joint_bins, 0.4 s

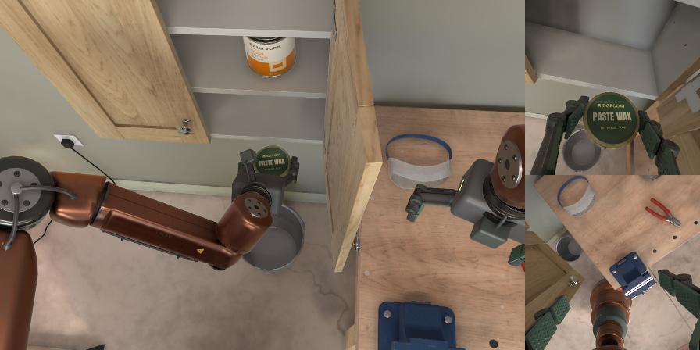R joints 112 53 -91 59 -66 99 -151, 644 -195 406, 0 0 -100, 0 -100 0, 138. L joints 94 50 -110 110 37 -69 119, 726 178 155, 71 21 -67, 28 -96 0, 81. Torso joints 432. Camera 372 -67 1101, 31 24 -92, 45 -89 -8

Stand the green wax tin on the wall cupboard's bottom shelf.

128 128 128 128 128 128 128 255 125 125 130 110 131 140 118 134 128
